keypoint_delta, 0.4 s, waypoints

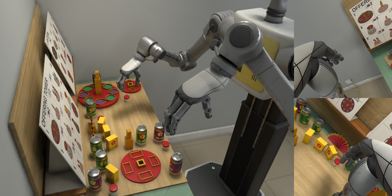R -63 740 1124, -1 100 -1, -86 -2 -52, 71, tips 12 8 134, 26 94 136, 7 94 136, -11 43 71. L 123 433 515, 0 100 0, 90 0 43, 104, tips 9 10 133, 25 -112 135, 7 -113 135, -11 -113 131. Base. Camera 948, 2 59 81, 100 -4 0

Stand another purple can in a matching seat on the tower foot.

R595536387488498513518500489t500500500i500500500m500500500r500500499 L501500500499500499499499499 B500500500
